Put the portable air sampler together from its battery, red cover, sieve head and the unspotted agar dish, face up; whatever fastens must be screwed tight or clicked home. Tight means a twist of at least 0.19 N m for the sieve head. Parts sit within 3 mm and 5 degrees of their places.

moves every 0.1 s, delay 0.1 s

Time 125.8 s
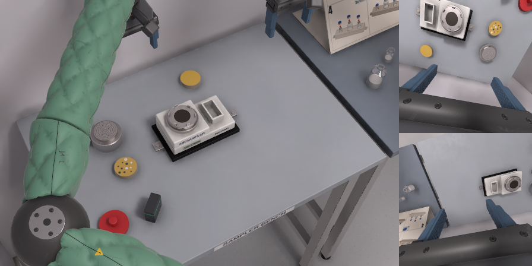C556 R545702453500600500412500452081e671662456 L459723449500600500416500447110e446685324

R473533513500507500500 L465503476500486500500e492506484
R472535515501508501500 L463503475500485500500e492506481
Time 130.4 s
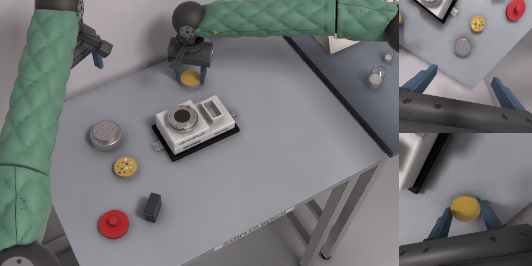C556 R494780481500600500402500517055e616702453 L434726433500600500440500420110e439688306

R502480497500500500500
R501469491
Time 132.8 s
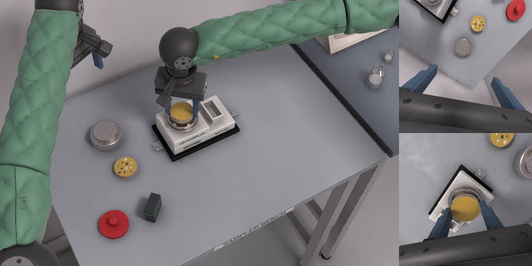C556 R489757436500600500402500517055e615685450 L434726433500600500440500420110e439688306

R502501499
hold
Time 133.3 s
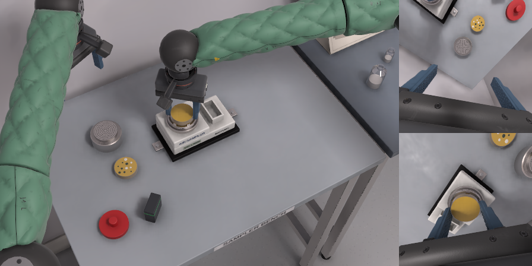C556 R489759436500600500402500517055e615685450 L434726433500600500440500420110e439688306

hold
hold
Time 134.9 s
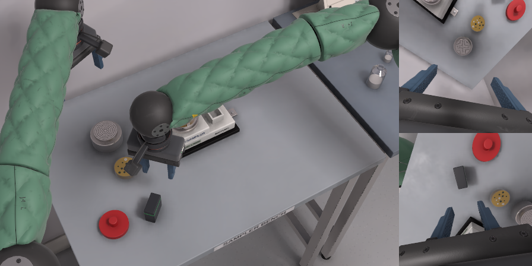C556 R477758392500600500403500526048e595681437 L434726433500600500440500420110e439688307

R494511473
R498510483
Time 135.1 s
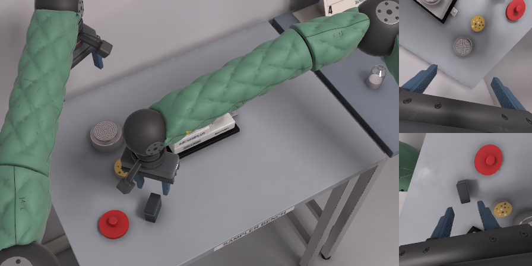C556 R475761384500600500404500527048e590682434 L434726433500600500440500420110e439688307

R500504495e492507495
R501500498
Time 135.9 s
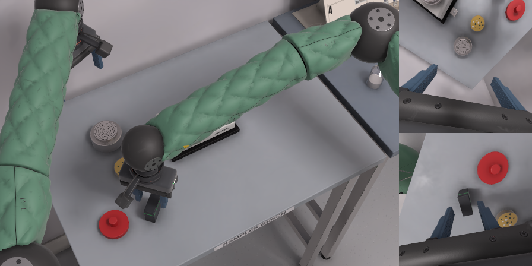C556 R474768382500600500404500527048e587685432 L434726433500600500440500420110e439688307

R502514499
R502509499
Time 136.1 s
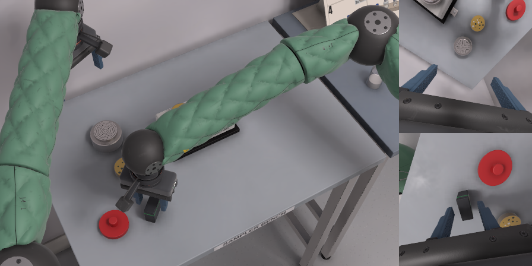C556 R474772382500600500404500527048e587687432 L434727433500600500440500420110e439688307

R502503500
hold
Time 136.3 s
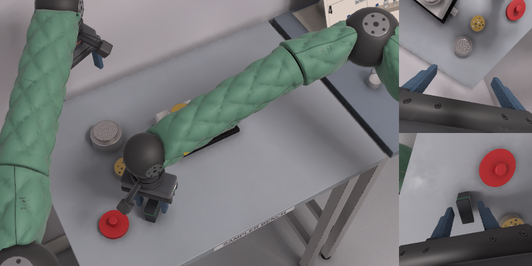C556 R474773381500600500404500527048e586688432 L434726433500600500440500420110e439688307

R501498500500500500460
R501499499500500500460
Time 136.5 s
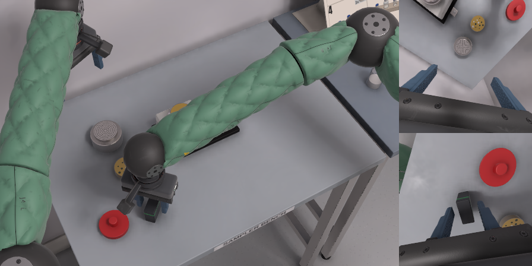C556 R474773382500600500404500527048e587688432 L434726433500600500440500420110e439688307

R501499499500500500460
R501498500500500500460
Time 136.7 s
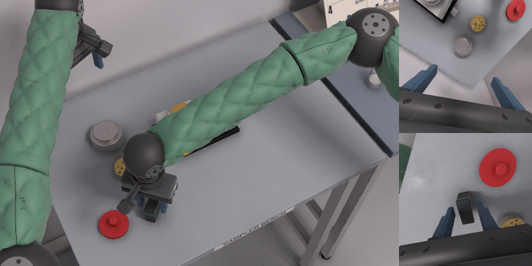C556 R474774381500600500404500527033e586688432 L434726433500600500440500420110e439688307

R501498500500500501476
hold
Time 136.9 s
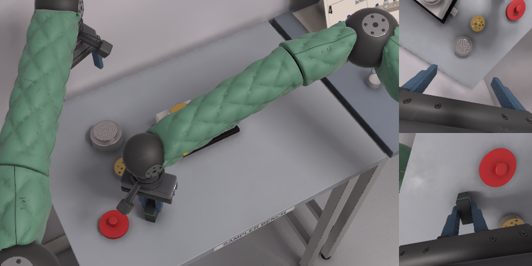C556 R474774382500600500404500527023e586688432 L434726433500600500440500420110e439688307

R502496500
R503488501500499500500
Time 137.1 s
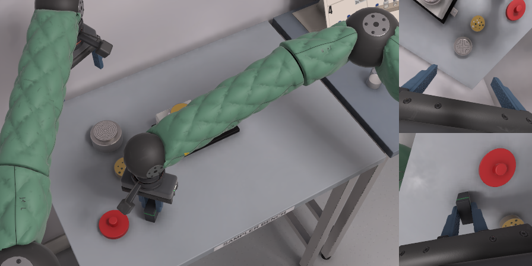C556 R474774382500600500404500527023e587688432 L434726433500600500440500420110e439688307

R504478504500497500500
R509469515500492500500
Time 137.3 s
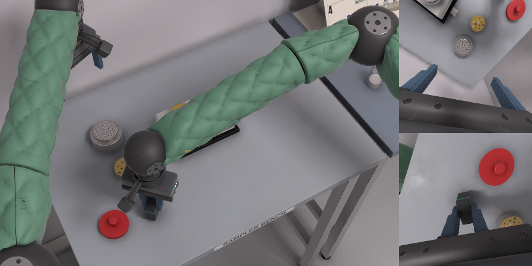C556 R474771382500600500403500526023e587688433 L434726433500600500440500420110e439688307

R515464526500489500500 L502499500500500501492
R520465535500487500500 L503504500500497501500
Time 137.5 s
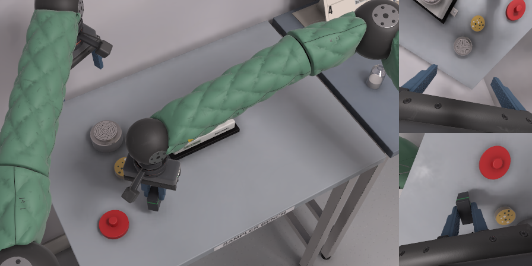C556 R476764386500600500402500519023e590685434 L434726433500600500440500420110e439688307

R523469540500486499500 L505510500500494500500
R524472544500486499500e528496517 L505518499500490500500
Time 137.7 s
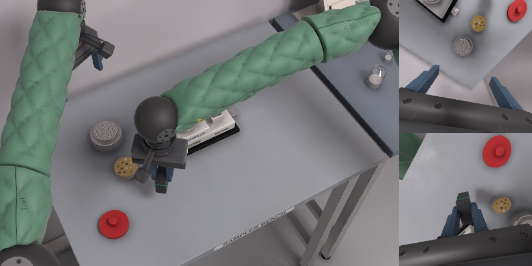C556 R481757395500600500400500509023e596682438 L435728433500600500443500418102e439688307

R524475544500486500500e528497516 L506525499500486500500
R525478544500486500500e528501516 L507528498500484500500
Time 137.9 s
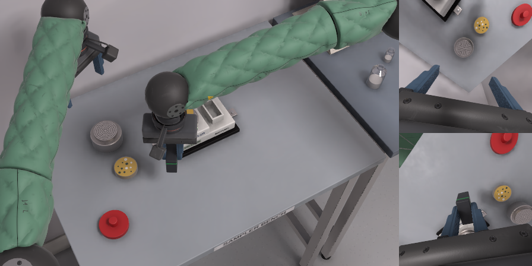C556 R486751404500600500400500498023e604680442 L435733433500600500450500413102e438690306

R526481546500486500500e528504516 L508531498500483500500
R526484546500486500500e525505514 L508531499500483500500
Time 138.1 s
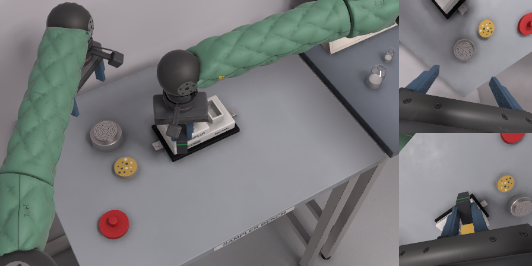C556 R491747414500600500401500487023e612678446 L437740433500600500462500408102e438692306

R526489548500486500500 L508532499500483500500
R527495549500486500500 L508532499500483500500
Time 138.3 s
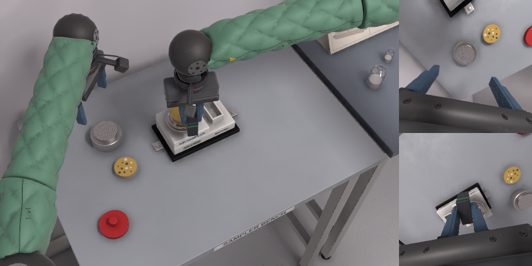C556 R497744425500600500403500476023e619678450 L438747433500600500474499403102e437695305

R526504546500486500500 L508530499501484500500
R522516539501487500500 L508529498501485500500e501512508
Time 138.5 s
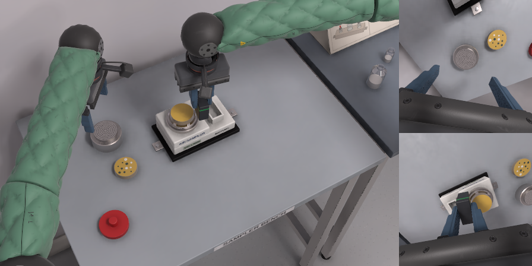C556 R502744435500600500406499466023e626680453 L440754432500600500487500401102e437698305

R517525529501488499500e508521507 L506524499500487500500e501510508
R509524515500491499500e500517504 L504515500500490500500
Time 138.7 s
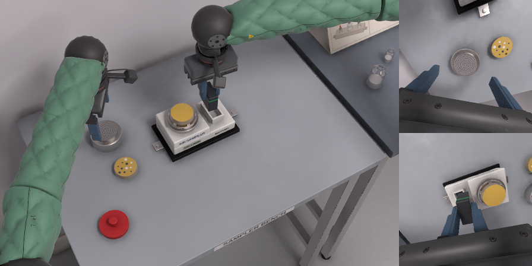C556 R506749444500600500410500457023e632683456 L441761432500600500498500400102e436700305

R504517505500495500500 L503510499500494500500
R503510500 L502505498500497500500
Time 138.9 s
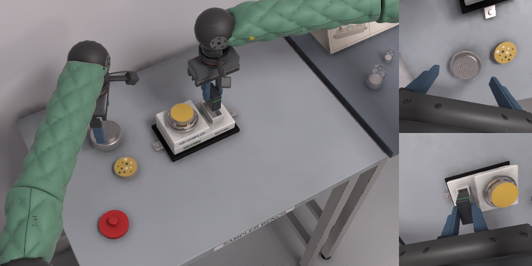C556 R508754446500600499412500452023e634686457 L442764432500600500505500400102e436701305

R502501500500499501500 L502500499
hold
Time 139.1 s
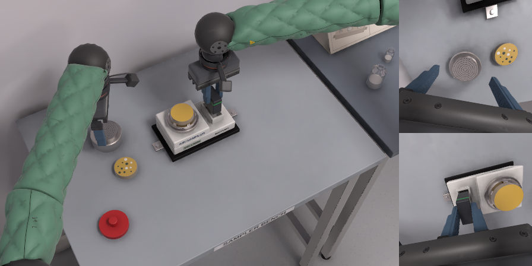C556 R508756446500600500413500451023e634687457 L442766432500600500506500400102e436702305

R501498500500500500500
hold
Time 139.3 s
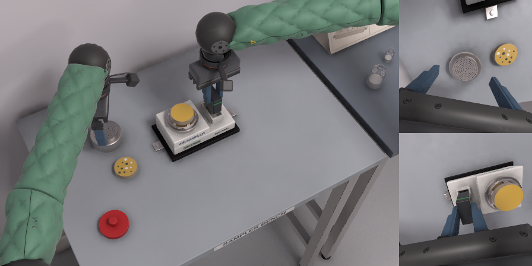C556 R508756447500600500413500450023e634688458 L442766432500600500506500400102e436702305

R501501499
R502504498
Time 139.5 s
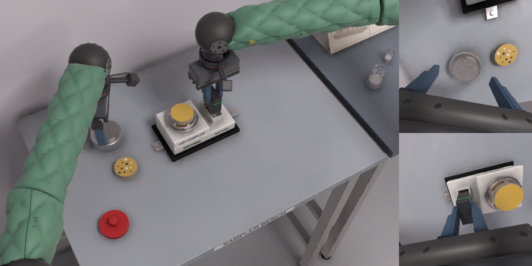C556 R508756447500600500413500451023e634688458 L442766432500600500506500400102e436702305

R502506499
R502506500
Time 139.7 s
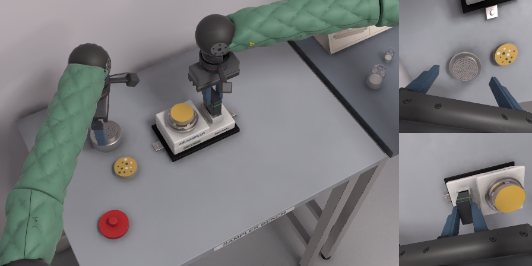C556 R508758446500600500413500450023e634688458 L442766432500600500506500400102e436702305

R501507500
R501509499
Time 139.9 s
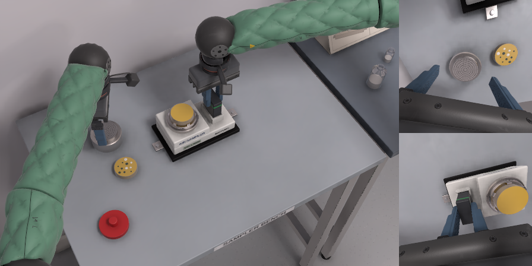C556 R508759446500600500413500450023e634689458 L442766432500600500506500400102e436702305

R501510499
R501512499
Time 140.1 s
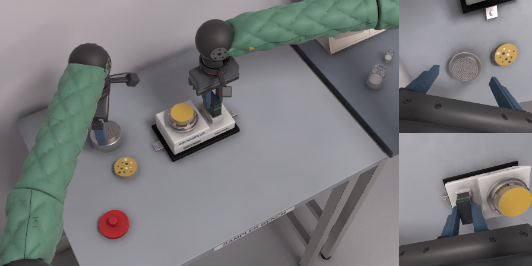C556 R508762446500600500413500451023e634690458 L442765432500600500506500400102e436702305

R501510499
R501511499
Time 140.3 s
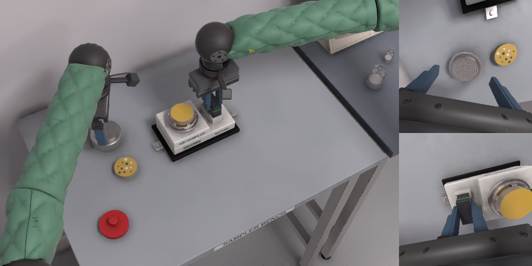C556 R508763446500600500413500451023e633691458 L442765432500600500506500400102e436702305

R501509500
hold
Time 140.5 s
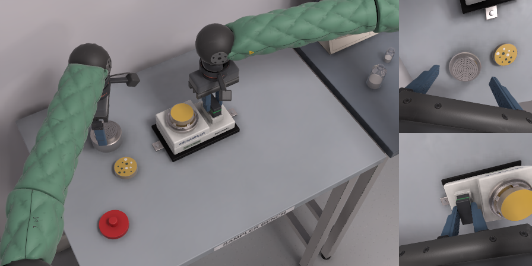C556 R508764446500600500413500450023e633692458 L442765432500600500506500400102e436702305

hold
R501504500
R501501499
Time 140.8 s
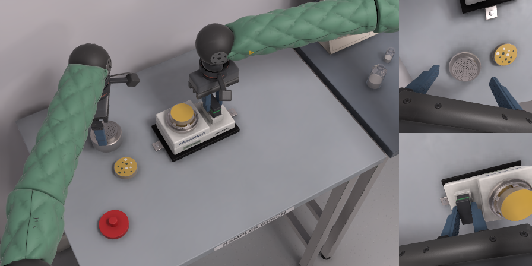C556 R508764446500600500413500450023e633692458 L442766432500600500506500400102e436702306

R501498499
R501495499
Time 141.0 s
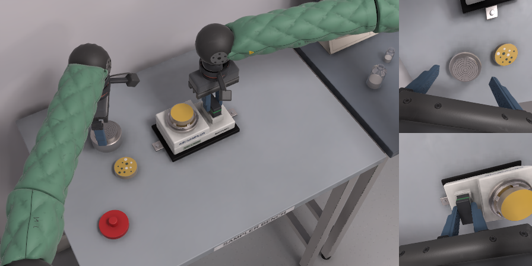C556 R508764446500600500413500450023e633692458 L442766432500600500506500400102e436702306

hold
hold
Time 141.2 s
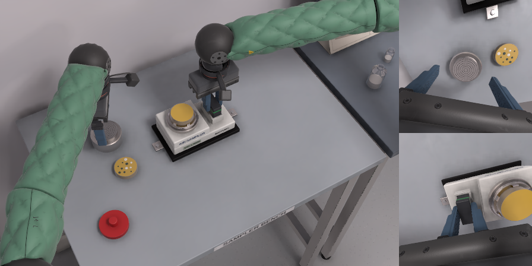C556 R508764446501600500413500450023e633692458 L442766432500600500506500400102e436702305

L502504499
L502512499
